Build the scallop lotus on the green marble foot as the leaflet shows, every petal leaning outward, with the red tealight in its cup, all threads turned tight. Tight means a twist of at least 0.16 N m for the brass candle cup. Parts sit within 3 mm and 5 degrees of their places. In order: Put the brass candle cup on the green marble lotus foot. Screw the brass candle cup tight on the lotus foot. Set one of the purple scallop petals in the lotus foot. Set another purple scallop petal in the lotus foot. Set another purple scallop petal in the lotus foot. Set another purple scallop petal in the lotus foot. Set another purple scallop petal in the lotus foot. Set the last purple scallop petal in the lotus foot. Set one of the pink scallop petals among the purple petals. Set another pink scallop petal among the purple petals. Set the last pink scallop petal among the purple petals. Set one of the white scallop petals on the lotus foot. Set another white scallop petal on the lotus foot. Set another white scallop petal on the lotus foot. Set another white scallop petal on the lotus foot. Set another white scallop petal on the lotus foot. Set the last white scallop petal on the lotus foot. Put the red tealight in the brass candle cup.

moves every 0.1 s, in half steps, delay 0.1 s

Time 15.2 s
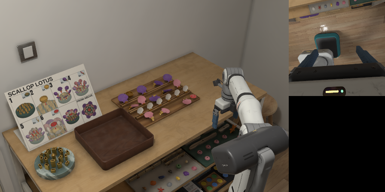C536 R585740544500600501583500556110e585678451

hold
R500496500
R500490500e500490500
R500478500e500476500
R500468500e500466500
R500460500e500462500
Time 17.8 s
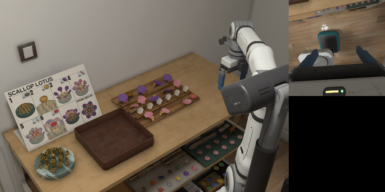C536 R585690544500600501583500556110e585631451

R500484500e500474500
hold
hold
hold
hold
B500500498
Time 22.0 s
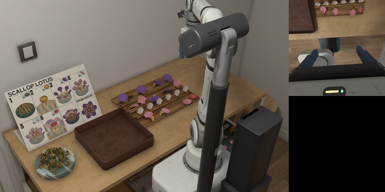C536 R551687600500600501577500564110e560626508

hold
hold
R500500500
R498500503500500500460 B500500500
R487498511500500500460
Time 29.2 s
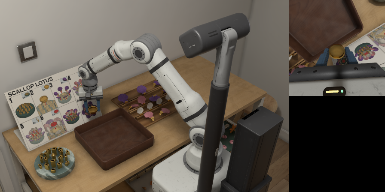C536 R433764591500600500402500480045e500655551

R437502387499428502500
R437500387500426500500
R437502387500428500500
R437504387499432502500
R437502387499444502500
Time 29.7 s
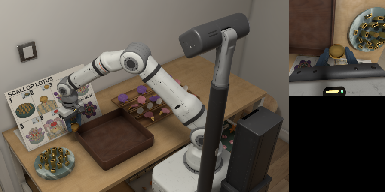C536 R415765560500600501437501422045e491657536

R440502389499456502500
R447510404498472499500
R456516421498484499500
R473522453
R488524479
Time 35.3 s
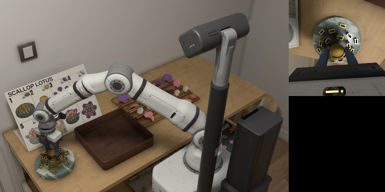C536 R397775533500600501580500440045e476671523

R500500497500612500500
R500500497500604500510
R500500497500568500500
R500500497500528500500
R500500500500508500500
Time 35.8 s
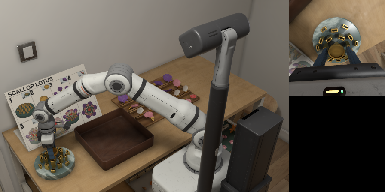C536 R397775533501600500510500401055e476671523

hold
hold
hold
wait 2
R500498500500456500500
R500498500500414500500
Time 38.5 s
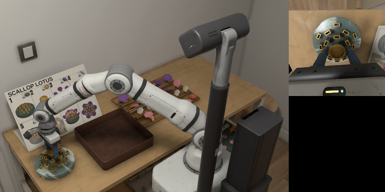C536 R396775533499600501425499566055e477671522

R501500498500396497500
R500500500500396497500
R500500500500396500500
R500498500499396502500
R501498498500396500500
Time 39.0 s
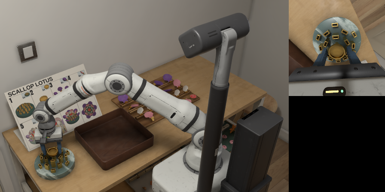C536 R396775533499600500403500475055e476671523

R500500500500396500500
R500500500498396499500
R502500501498404499480
R500500500500438500500
R500500500500474500500
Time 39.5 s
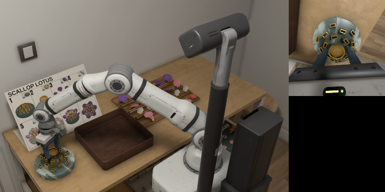C536 R397775533500600500460500408055e476671523

R500498500500492500500
hold
hold
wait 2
R501498498500544500500
R501498498500586500500
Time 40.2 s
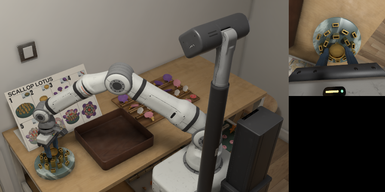C536 R397775533500600500466500406045e476671523

R500498500502602501500
R500500500502604501500
R500500500502604501500
R500500500502604501500
R500500500502604501500
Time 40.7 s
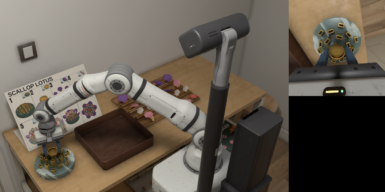C536 R396775533500600500405500467045e476671523

R500500500502604501500
R500500500502604501500
R500500500502604501500
R500500500502604501500
R501500498502604501500
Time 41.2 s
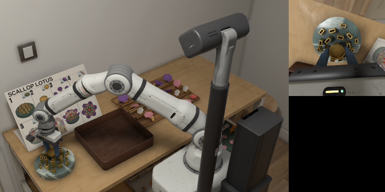C536 R396775533500600500420500560045e476671523

R501500498502604501500
R501500498503604502500
R501500498503604502500
R503500500503604500500
R501500498503604500500
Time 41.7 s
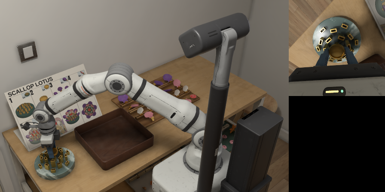C536 R396776533500600500504500600045e476671523

R501500498503604500500
R501500498503604500500
R501500498503604500500
R501500498501604498500
R501500498501604498500
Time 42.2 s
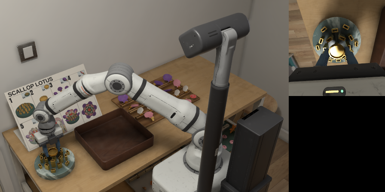C536 R396776533500600500585500553045e476671523

R501500498501604498500
R501500498501604498500
R501500498500604500500
R501500498500604500500
R501500498500604500500
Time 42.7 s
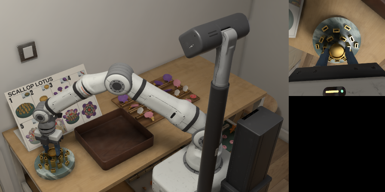C536 R396776533500600500592500460045e476671523

R501500498500604500500
R501500498500606500500
R501500498502598501510
R501500498502564501500
R500498497500528500500
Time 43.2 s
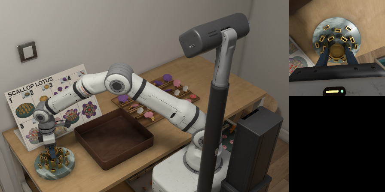C536 R397776533500600500520500402047e476671523

R500498500
hold
hold
hold
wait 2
R500500500500458500500
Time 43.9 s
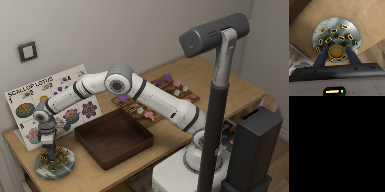C536 R397776533500600500508500400055e476671523

R500500500500414500500
R500500500500396500500
R500500500500396500500
R500498500498396499500
R500498500498396499500
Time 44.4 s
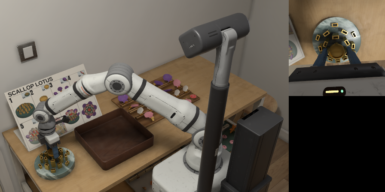C536 R397776533500600500570500429055e476671523

R500500500500396500500
R500500500500396500500
R500500500500396500500
R500500500501396498500
R500500500500396497500
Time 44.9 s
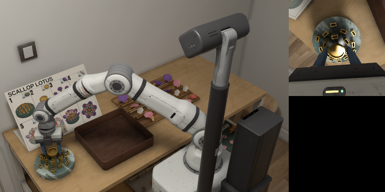C536 R396776533500600501598500518055e476671523

R501500498498396499500
R502500501498398499500
R502498501500398500500
R500498500500396500500
R500500500500396500500
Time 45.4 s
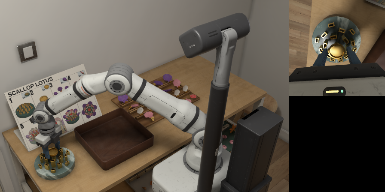C536 R397776533500600501541499591055e476671522

R500500500498396499500
R500500500498396499500
R500500500500396500500
R500498500500396500500
R501498498500396500500
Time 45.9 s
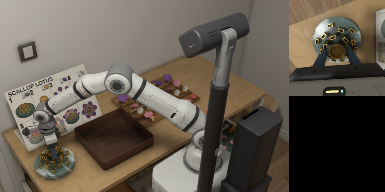C536 R397776533499600501448499585055e476671523

R500500500500396500500
R500500500500396500500
R500500500501396498500
R500500500501396498500
R501500498498396499500
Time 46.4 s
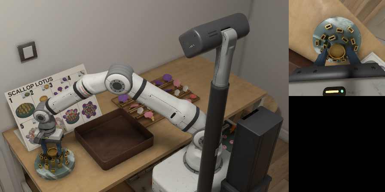C536 R397776533499600501400499505055e476671523

R500500500498396499500
R500498500500396500500
R500498500500396500500
R501498498498404499480
R500500500498438499500
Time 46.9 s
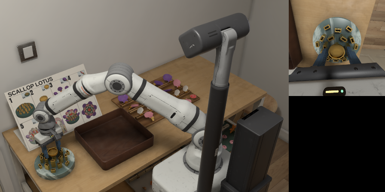C536 R397776533500600501440500420055e476671522

R500500500500474500500
R500500500500492500500
hold
hold
hold
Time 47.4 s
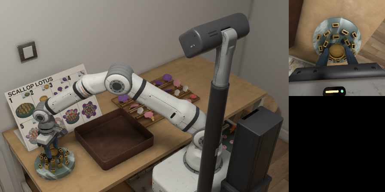C536 R397776533500600500466500406045e476671523

hold
R501500498500544500500
R501500498500586503500
R500500500502604501500
R500500500500604500500
R500500500500604500500
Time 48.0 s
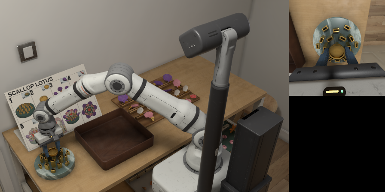C536 R396776533500600500418500442045e476671523

R500500500500604500500
R500500500502604501500
R500500500502604501500
R500500500502604501500
R500500500502604501500
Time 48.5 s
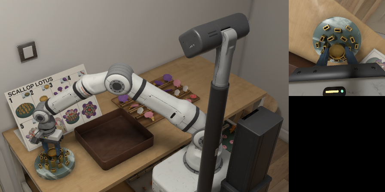C536 R396776533500600501406500534045e476671522

R501500498502604501500
R501500498502604501500
R501500498502604501500
R501500498503604502500
R503500500503604502500
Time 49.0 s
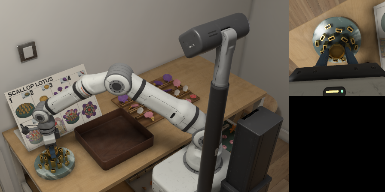C536 R396776533500600500475500597045e476672523

R503500500503604502500
R503500500503604500500
R501500498503604500500
R501500498503604500500
R501500498503604500500
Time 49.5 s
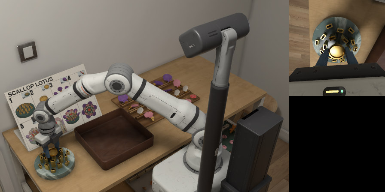C536 R396776533500600500566500575045e476671523

R501500498503604500500
R501500498501604498500
R501500498501604498500
R501500498501604498500
R501500498501604498500
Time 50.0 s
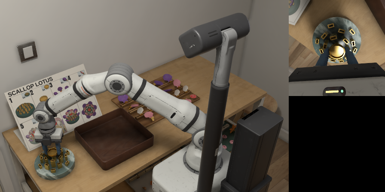C536 R396776533500600501599500488045e476671523

R501500498500604500500
R501500498500604500500
R501500498500604500500
R500500497500604500500
R500500497500598500510
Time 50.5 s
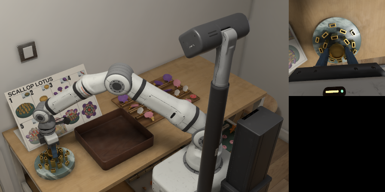C536 R397776533500600500546500411045e476671523

R500500497502564501500
R500500497500526500500
R500500500500506500500
hold
hold
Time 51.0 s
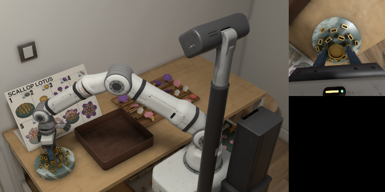C536 R396776533500600500508500400055e476672523

hold
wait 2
R500498500500458500500
R500498500500414500500
R501500498498398499500
R501500498498396499500
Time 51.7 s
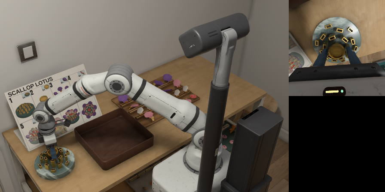C536 R396776533500600500547500412055e476671523

R500500500500396500500
R500500500500396500500
R500500500498396499500
R500500500498396499500
R502500501500396500500
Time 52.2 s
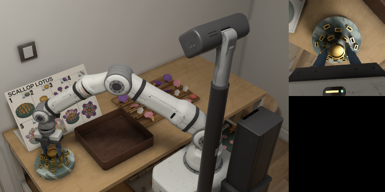C536 R396776533500600500599500489055e476672522

R502498501500396500500
R500498500498396499500
R500500500498396499500
R500500500500396500500
R500500500500396500500
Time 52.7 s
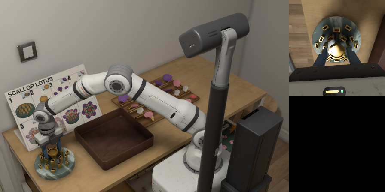C536 R397776533500600500565500576055e476671523

R500500500501396498500
R500500500501398498500
R500498500500398500500
R500498500498396499500
R500500500498396499500
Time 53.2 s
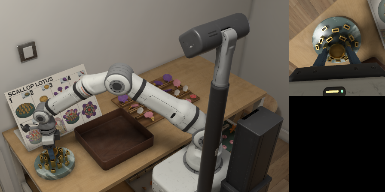C536 R397776533499600501475499597055e476671522

R500500500500396500500
R501500498500396500500
R501498498500396500500
R500500500500396500500
R500500500500396500500
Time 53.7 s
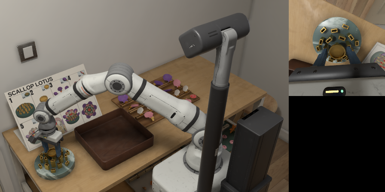C536 R396776533499600501406499533055e476671522

R500500500500396497500
R500500500500396497500
R500500500500396500500
R500498500499398502500
R500498500498398499500
